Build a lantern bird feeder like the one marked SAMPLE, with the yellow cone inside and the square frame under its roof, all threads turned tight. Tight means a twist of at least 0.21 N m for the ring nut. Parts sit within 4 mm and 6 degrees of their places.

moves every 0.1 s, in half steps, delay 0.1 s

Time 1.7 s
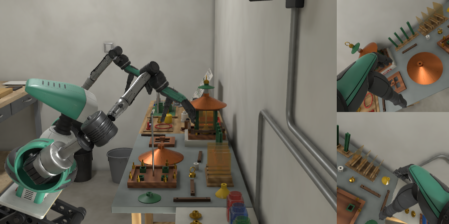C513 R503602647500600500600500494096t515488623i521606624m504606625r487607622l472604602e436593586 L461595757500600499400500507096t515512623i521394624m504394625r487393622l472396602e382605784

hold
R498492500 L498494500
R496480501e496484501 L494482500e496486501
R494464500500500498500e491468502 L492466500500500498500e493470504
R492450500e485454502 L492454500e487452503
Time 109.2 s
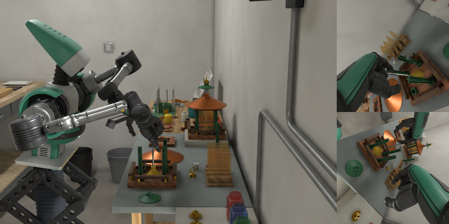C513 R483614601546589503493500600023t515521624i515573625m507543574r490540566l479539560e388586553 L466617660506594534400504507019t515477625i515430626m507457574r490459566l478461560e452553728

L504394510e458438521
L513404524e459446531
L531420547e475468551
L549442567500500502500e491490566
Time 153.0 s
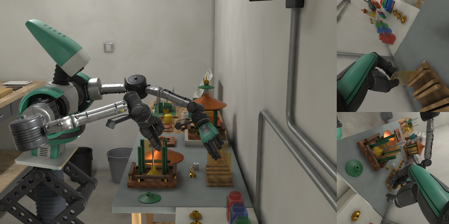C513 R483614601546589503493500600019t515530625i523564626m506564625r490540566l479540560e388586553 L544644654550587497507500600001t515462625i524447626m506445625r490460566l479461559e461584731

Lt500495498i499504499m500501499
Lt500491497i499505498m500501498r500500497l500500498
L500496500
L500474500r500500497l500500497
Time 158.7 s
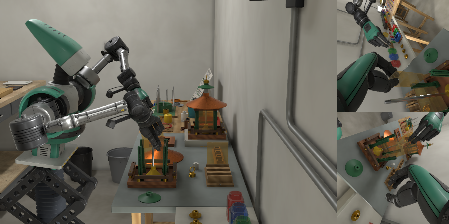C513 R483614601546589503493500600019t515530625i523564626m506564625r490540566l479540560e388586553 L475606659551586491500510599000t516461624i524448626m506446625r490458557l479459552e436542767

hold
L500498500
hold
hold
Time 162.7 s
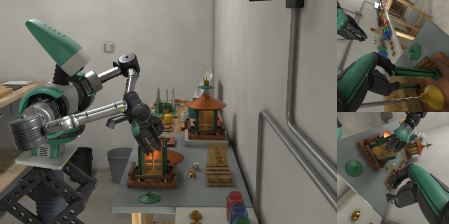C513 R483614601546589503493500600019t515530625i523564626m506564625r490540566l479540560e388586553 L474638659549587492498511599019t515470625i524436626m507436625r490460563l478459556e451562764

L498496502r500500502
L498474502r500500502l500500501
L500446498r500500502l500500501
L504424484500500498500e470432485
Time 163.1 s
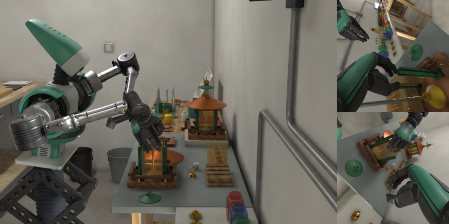C513 R483614601546589503493500600019t515530625i523564626m506564625r490540566l479540560e388586553 L474634659549587492497511599020t515471625i524436625m507436625r490460565l478459558e450561765

L513414468502502496500e469426469
L533416463504504494500l501501501e471434461
L553426467504504492500e475446463
L572438488502504492500
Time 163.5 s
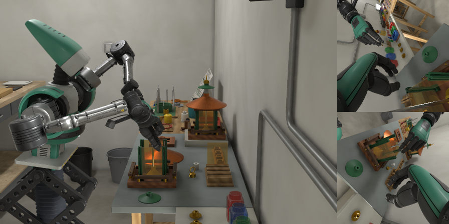C513 R483614601546589503493500600019t515530625i523564626m506564625r490540566l479540560e388586553 L480616653552585492500509600020t515471625i524436625m507436625r490460566l478460559e443546759

L586454508504504492500
L591468526504504492500
L593478536504504494500
L595488544502504494500
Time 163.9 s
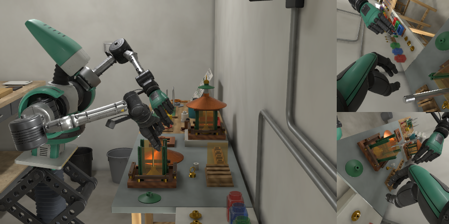C513 R483614601546589503493500600019t515530625i523564626m506564625r490540566l479540560e388586553 L499607656557582493503506600020t515471625i524436625m507436625r490460566l479460559e443544757

L593494550502502494500e521548524
L589500554504502494500e518544520
L587502554504502494500e520548516
L587506556504502494500e518548514
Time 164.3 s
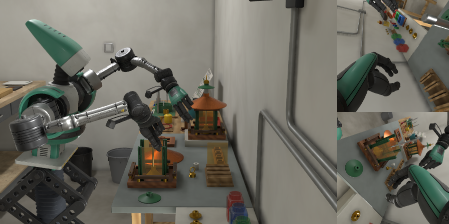C513 R483614601546589503493500600019t515530625i523564626m506564625r490540566l479540560e388586553 L519606667560580494505504600020t515471625i524436625m507436625r490460566l479460559e448555763

L587508558504502494500e518546506
L585510560502502494500e516544504
L583516558502500496500
L571534552502500496500
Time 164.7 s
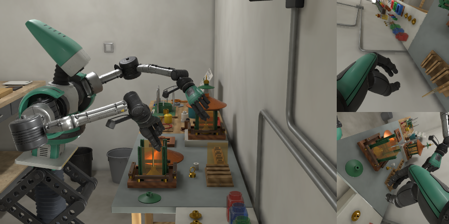C513 R483614601546589503493500600019t515530625i523564626m506564625r490540566l479540560e388586553 L538608680562578495506501600020t515471625i524436625m507436625r490460566l479460559e452566765

L555562541502500496500
L537582527502500496500
L520592512e510544496
L506582504e506534498
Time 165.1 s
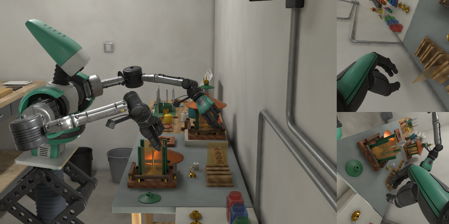C513 R483614601546589503493500600019t515530625i523564626m506564625r490540566l479540560e388586553 L548623688564577496506500600020t515471625i524436625m507436625r490460566l479460559e455577764

L502562502e504526498
L500534500
hold
hold
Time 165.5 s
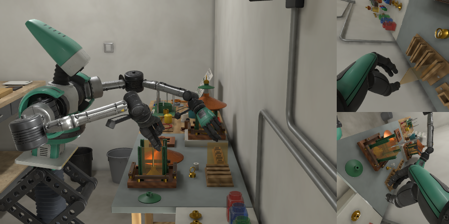C513 R483614601546589503493500600019t515530625i523564626m506564625r490540566l479540560e388586553 L549634688564577496506500600020t515471625i524436625m507436625r490460566l479460559e456583763

L498498500
L498502500
L498520502
L498540502
L500546502
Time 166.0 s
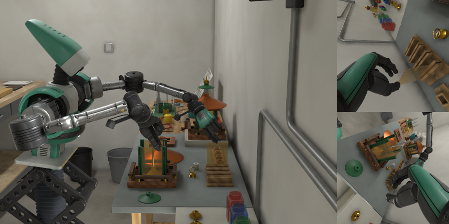C513 R483614601546589503493500600019t515530625i523564626m506564625r490540566l479540560e388586553 L549638688564577496506499600020t515471625i524436625m507436625r490460566l479460559e456584763

L500538500
L500522500
hold
hold
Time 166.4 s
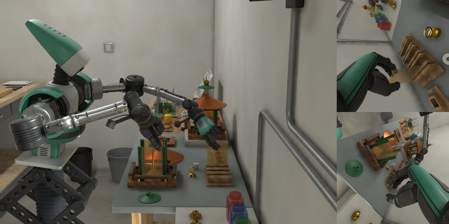C513 R483614601546589503493500600019t515530625i523564626m506564625r490540566l479540560e388586553 L549645688564577496506499600020t515471625i524436625m507436625r490460566l479460559e456588763

L498498498t500495499i500502500m500503500
Lt500493499i500504500m500505500
L500500500t500494500m500505500
Lt500496500i500504500m500505500
Lt500496500i500504500m500505500
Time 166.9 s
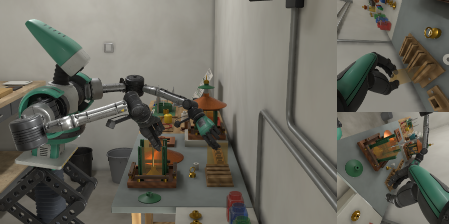C513 R483614601546589503493500600019t515530625i523564626m506564625r490540566l479540560e388586553 L549644688564577496506499600010t515465624i524440625m507440625r490460566l479460559e456588763

Lt500496500i500504500m500505500
Lt500496500i500504500m500505500
Lt500496500i500504500m500505500
Lt500500499i500504500m499500499
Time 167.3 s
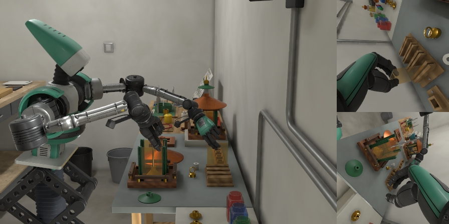C513 R483614601546589503493500600019t515530625i523564626m506564625r490540566l479540560e388586553 L549644688564577496506499600002t515461625i524444625m507445626r490460566l479460559e456588763

Lt500497499i499502500m499502499
Lt500492498i499501499m499504498r500500499
Lt501490497i499501499m500505498r500500497l500500497
L500494500i499502499
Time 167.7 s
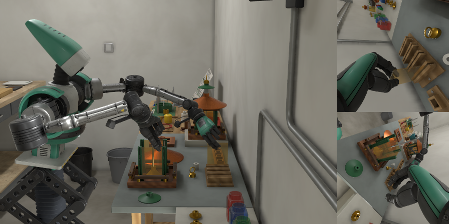C513 R483614601546589503493500600019t515530625i523564626m506564625r490540566l479540560e388586553 L549644688564577496506499600000t515461625i524446625m506447626r490460566l479460559e456588763

L498472500r500500497
L498446500r500500497l501499498e498468504
L498426500r500500497l501499498e496460504
L498418500e496462502
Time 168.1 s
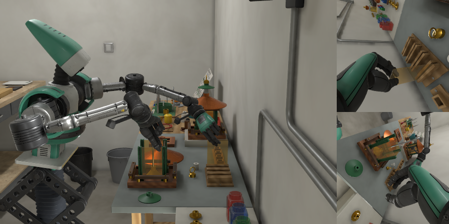C513 R483614601546589503493500600019t515530625i523564626m506564625r490540566l479540560e388586553 L549639688564577496506500600000t515460624i523446625m507447626r490460562l479460556e456585763

L496416500500502500500t500492498i500504499r500500497l500500498e496466502
L496420502e494464502
L494418500500502500500e494466500
L490416498500502500500r500499499l500499499e492464500
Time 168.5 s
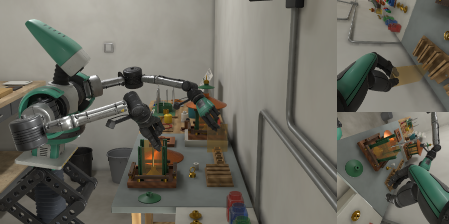C513 R483614601546589503493500600019t515530625i523564626m506564625r490540566l479540560e388586553 L548621688564577496507499600000t515460625i524445626m507447626r490460559l479460553e455577764

L486418500500504500500e492470502
L480422500500508500500e492474504
L470422497498510500500r499499499e492476508
L458426495498514502500e486476514
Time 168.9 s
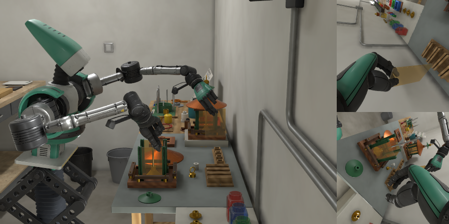C513 R483614601546589503493500600019t515530625i523564626m506564625r490540566l479540560e388586553 L545603688564577493511500599000t515460625i524446626m507447626r490459558l478459552e453570765

L438430493498522500500e486478520
L422432490498530500500e481482526
L414434490498532502500
L412438490498534502500
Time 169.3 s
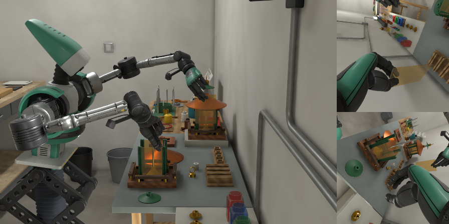C513 R483614601546589504493500600019t515530625i523564626m506564625r490540566l479540560e388586553 L533588685562576482526501596000t515460625i524446626m507447626r490458558l478458552e449565769

L412440488498536502500
L412442488498538502500e490490510
L414448488500538502500e492486504
L416454488500538502500e496490500
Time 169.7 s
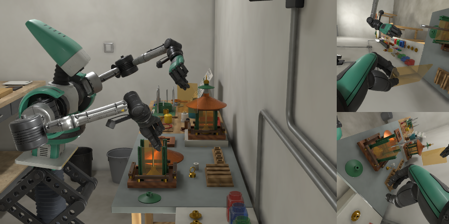C513 R483614601546589504493500600019t515530625i523564626m506564625r490540566l479540560e388586553 L513574682554576465551503586000t515460625i524446626m507447626r490458558l478458552e446564773

L420460488498538502500e500496498
L426466488498538504500
L430474488498540504500e514510484
L434482489500540502500e520522480
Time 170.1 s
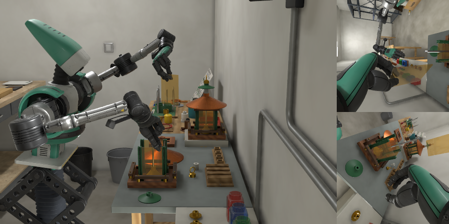C513 R483614601546589503493500600019t515530625i523564626m506564625r490540566l479540560e388586553 L495565679542576451573504569000t515460625i524446626m507447626r490458558l478458552e446562773

L440490491500538502500e522526479
L444496491500538504500e523528476
L448506491500538504500e525530475
L452512491500538502500
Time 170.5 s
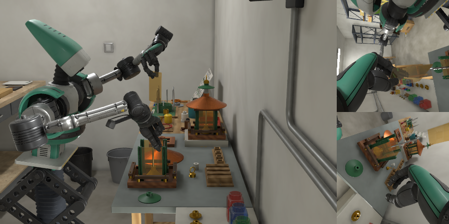C513 R483614601546589503493500600019t515530625i523564626m506564625r490540566l479540560e388586553 L481562676525577441589506545000t515460625i524446626m507447626r490458558l478458552e450567769

L458522491500540502500
L464528491500538502500
L470540491500538502500
L474550493500536502500t499492497i499504498m500504499r500499500
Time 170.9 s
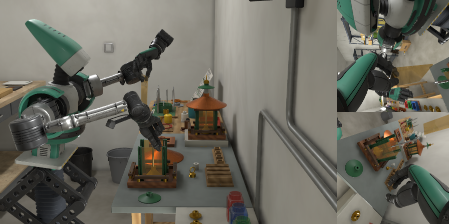C513 R483614601546589503493500600019t515530625i523564626m506564625r490540566l479540560e388586553 L471567674506577436598507517000t515460625i524446626m507447626r490458558l478458552e454572764

L482574496500528502500e508536496
L490596498500518500500e502542512
L496606500500510500500e498550520
L498604500e498550516
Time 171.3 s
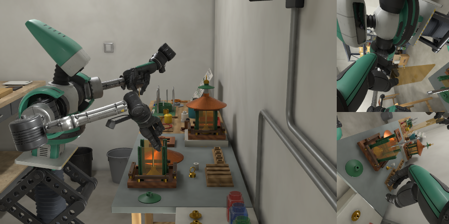C513 R483614601546589504493500600019t515530625i523564626m506564625r490540566l479540560e388586553 L466583673492576436600508496000t515460624i524446625m507446626r490458558l478458552e456580763

L500588500e496542516
L500566500e496528512
L500536500
L500510500
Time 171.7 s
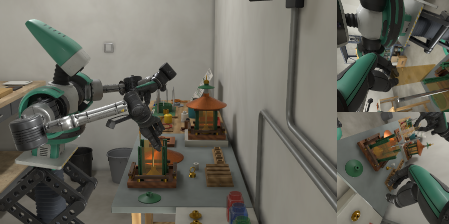C513 R483614601546589503493500600019t515530625i523564626m506564625r490540566l479540560e388586553 L466602673490576436600508494000t515460624i524446625m507446626r490458558l478458552e455590766

hold
hold
L500500502500504500500
L502500502498504500500
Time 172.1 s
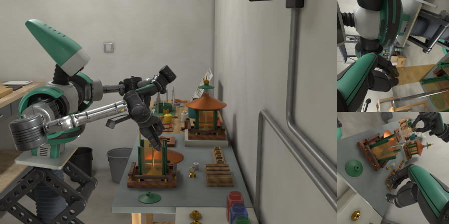C513 R483614601546589503493500600019t515530625i523564626m506564625r490540566l479540560e388586553 L466604673490576436600508494000t515460624i524446625m507446626r490458558l478458552e455590766

L502500500496504500500
L502500502496504500500
L500500502496504500500
L500502502496504500500
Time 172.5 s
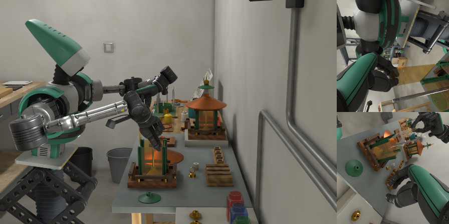C513 R483614601546589503493500600019t515530625i523564626m506564625r490540566l479540560e388586553 L466604673488575435599507491000t515460624i524446625m507446626r490458558l478458552e455591766

L502502500496504500500
L502500500498504500500t500492498i499503499m499505497
hold
hold
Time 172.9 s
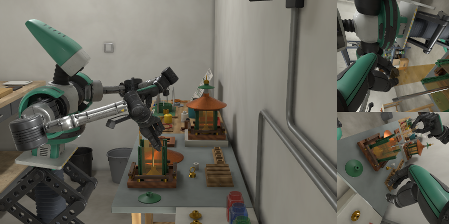C513 R483614601546589503493500600019t515530625i523564626m506564625r490540566l479540560e388586553 L466604673486573433599507488000t515460625i524446625m507447626r490458558l478458552e455592765

hold
L498500500500500498500
L498500500500502496500
L500498500502502496500
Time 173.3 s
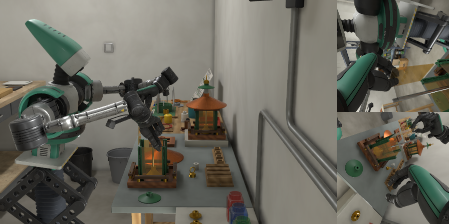C513 R483614601546589503493500600019t515530625i523564626m506564625r490540566l479540560e388586553 L466604673487573433599506487000t515460625i524446625m507447626r490458558l478458552e455592765

L500498500502500496500
L498500500502500496500
L498500500502500496500
hold
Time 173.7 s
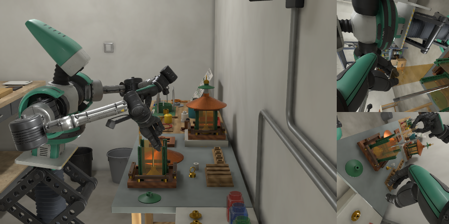C513 R483614601546589503493500600019t515530625i523564626m506564625r490540566l479540560e388586553 L466604673489575435599503487000t515460625i524446625m507447626r490458558l478458552e455591765

hold
L500498500500500498500
L500498500500500496500
hold
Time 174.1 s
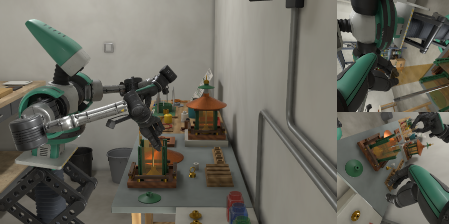C513 R483614601546589503493500600019t515530625i523564626m506564625r490540566l479540560e388586553 L466604673490575435599502487000t515460625i524446625m507447626r490458558l478458552e456591765

hold
L500502500
L502508500
L500512500
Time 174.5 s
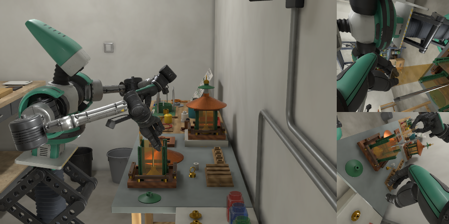C513 R483614601546589503493500600019t515530625i523564626m506564625r490540566l479540560e388586553 L467605673491575435599501487000t515460625i524446625m507447626r490458558l478458552e455591765

L500512502
L500508502
L500506500502500500500
hold
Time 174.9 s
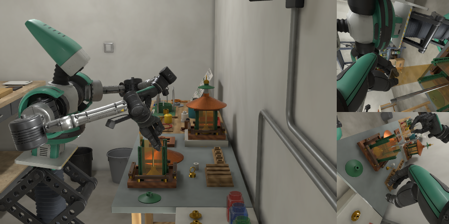C513 R483614601546589503493500600019t515530625i523564626m506564625r490540566l479540560e388586553 L466606673491575435599501487000t514460625i524446625m507447626r490458558l478458552e455592766

hold
L500496500
L500490500
L500490500
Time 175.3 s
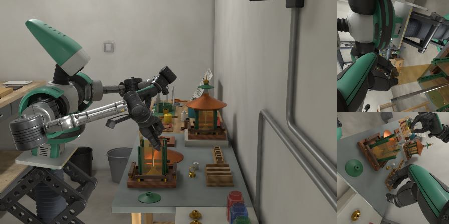C513 R483614601546589503493500600019t515530625i523564626m506564625r490540566l479540560e388586553 L467606673491576435599501487000t514460625i524446625m507447626r490458558l478458552e455591765

hold
hold
hold
L498502500500500502500
L498506500500498502500
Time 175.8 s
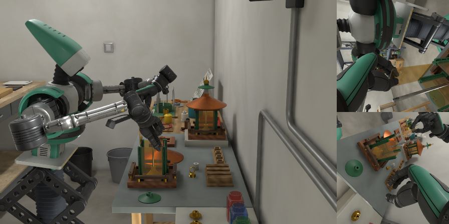C513 R483614601546589503493500600019t515530625i523564626m506564625r490540566l479540560e388586553 L467605673491576435599501487000t514460625i524446625m507447626r490458558l478458552e456591765

L498510500
L500512500e498500506
Lt502492497m499504498
hold
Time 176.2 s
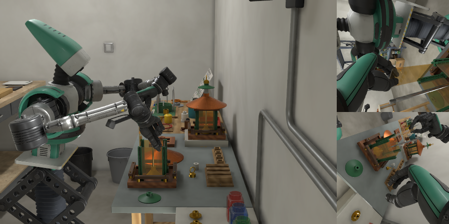C513 R483614601546589503493500600019t515530625i523564626m506564625r490540566l479540560e388586553 L466607673490576435599502488000t514460625i524446625m507447626r490458558l478458552e455592766

hold
R514488504508494500500 L498526502
R528474509516488498500 L500552502
R542466511524482499500e548484507 L502564502
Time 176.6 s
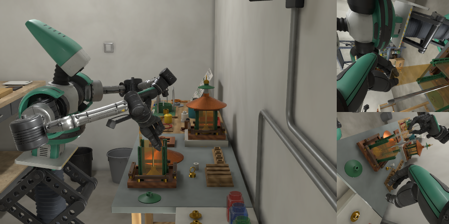C513 R484613601546589506491497600019t515530625i523564626m506564625r490540566l479540560e389586553 L466609673491576435599502488000t515460624i524446625m506446626r490458558l478458552e455593766

R548464513528480499500e558482511 L502566502
R542478511524482499500e552488513 L500568500
R530498507516488500500 L498570500
R516502504508494500500 L498564500e494522506
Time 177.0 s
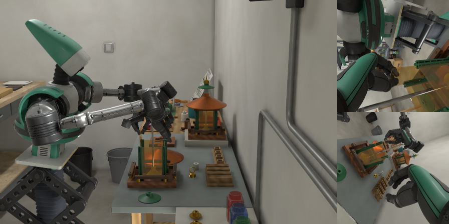C513 R493606605544585529477480595019t515530625i523564626m506564625r490540566l479540560e400583556 L466624673490576435599502488000t515460624i524446625m506447626r490458558l478458552e454599768

L498560500e494518506
L500544500
L500526502t500494498i499503499m500503499
L500510500t500498500i500501500m500501500
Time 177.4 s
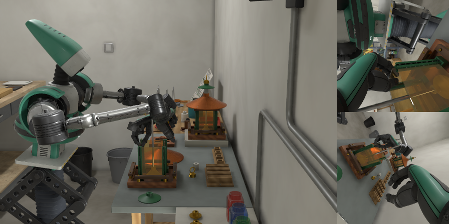C513 R495606605543584533475476594019t515530625i523564626m506564625r490540566l479540560e403583557 L466637673490576435599502488000t515460624i524446625m506446626r490458558l478458552e453604768

Lt500501500i500499500m500499500
Lt500501500i500499500m500499500
Lt500502500i500498500m500498500
Lt500502500i500497500m500497500
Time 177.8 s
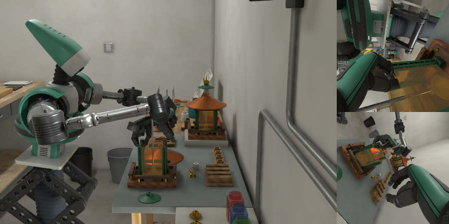C513 R495606605543584533475476594019t515530625i523564626m506564625r490540566l479540560e403583557 L466638673490576435599502488002t515462625i524444625m506445626r490458558l478458552e452604768

Lt500505500i500494500m500494500r500501501l500501501
Lt500507500i500493500m500492500r500500502l501502503
Lm500494499r501503504l500501502
Lr500503504l500500502
